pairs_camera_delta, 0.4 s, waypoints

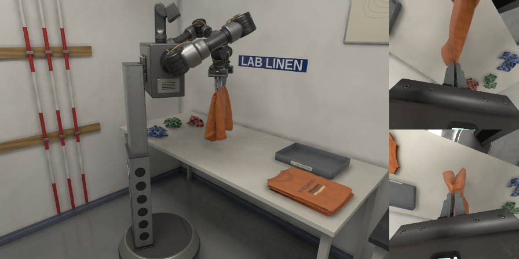R 139 -247 1624, -1 95 32, -96 -10 27, 5. L 196 -308 1804, -2 95 32, -96 -11 27, 3. Base. Camera 736, 1 -95 -32

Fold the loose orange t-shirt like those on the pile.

R: position x=-1 y=-1 z=+0 rotation rx=-0.1 ry=+0.1 rz=+0.0 grip=-1 | L: position x=-1 y=-1 z=+1 rotation rx=-0.1 ry=+0.1 rz=-0.1 grip=-1 | base forward=-76 left=+9 turn_left=-13.0
